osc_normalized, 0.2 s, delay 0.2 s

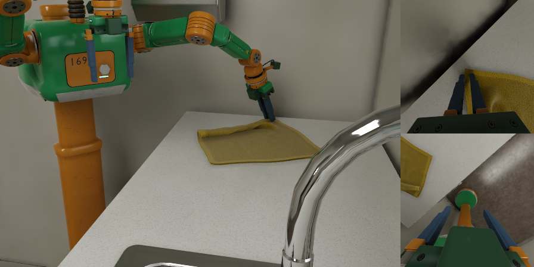R 278 3 1133, 0 0 -100, 0 -100 0, 80. L 260 537 926, -2 43 -90, 100 7 1, 13. Camera 1197 -338 1341, -79 51 -35, 54 84 0

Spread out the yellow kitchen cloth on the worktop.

[0.000, 0.000, 0.000, 0.000, 0.000, 0.000, -1.00, 0.023, 0.000, 0.001, 0.002, -0.004, 0.004, 0.96]
